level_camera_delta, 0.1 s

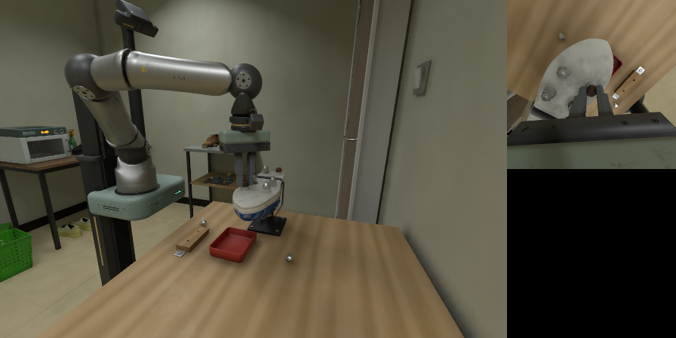R -19 165 532, 0 100 0, -92 0 -38, 16. Base. Camera 348, 0 25 97, 100 -1 0

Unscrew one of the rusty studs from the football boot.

R500500499500503500511 B500500500
